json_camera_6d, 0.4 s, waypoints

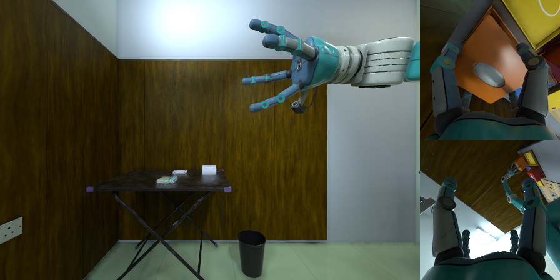R 81 -129 283, -100 0 1, -1 1 -100, 126, tips 0 -73 123, 73 0 124, 0 72 124, -72 0 123. L -811 143 88, -1 100 2, 100 1 0, 110, tips 0 62 125, 64 0 124, 0 -61 124, -64 0 124. Base. Head 0 0. Camera 242, 0 -100 0
{"right": {"position": [0.081, -0.129, 0.283], "rotation": [0.004, 1.000, 0.006, -0.009, 0.006, -1.000], "gripper": 0.126, "thumb": [0.000, -0.073, 0.123], "index": [0.073, 0.000, 0.124], "middle": [0.000, 0.072, 0.124], "ring": [-0.072, 0.000, 0.123]}, "left": {"position": [-0.811, 0.143, 0.088], "rotation": [-0.003, -0.019, 1.000, 1.000, 0.006, 0.003], "gripper": 0.110, "thumb": [0.000, 0.062, 0.125], "index": [0.064, 0.000, 0.124], "middle": [0.000, -0.061, 0.124], "ring": [-0.064, 0.000, 0.124]}, "base": [0.000, 0.000, 0.000], "head": [0.001, 0.002]}

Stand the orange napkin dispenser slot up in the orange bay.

{"right": {"position": [0.081, -0.129, 0.283], "rotation": [0.004, 1.000, 0.006, -0.009, 0.006, -1.000], "gripper": 0.126, "thumb": [0.000, -0.073, 0.123], "index": [0.073, 0.000, 0.124], "middle": [0.000, 0.073, 0.123], "ring": [-0.073, 0.000, 0.124]}, "left": {"position": [-0.809, 0.142, 0.088], "rotation": [-0.003, -0.018, 1.000, 1.000, 0.006, 0.003], "gripper": 0.096, "thumb": [0.000, 0.025, 0.123], "index": [0.003, 0.000, 0.114], "middle": [0.001, -0.001, 0.112], "ring": [-0.001, 0.000, 0.112]}, "base": [0.000, 0.000, 0.000], "head": [0.002, 0.002]}
